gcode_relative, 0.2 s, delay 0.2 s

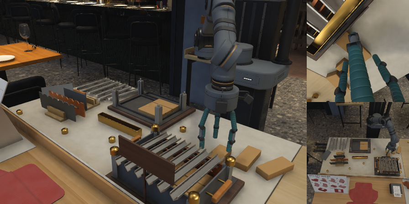R 531 173 64, 0 0 -100, -1 -100 0, 83. Base. Camera 1213 502 544, -68 -60 -41, -67 75 0

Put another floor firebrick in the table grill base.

G91 G1 X-0.7 Y0.7 Z-12.9 A0.0 B0.0 C0.3 S83.0
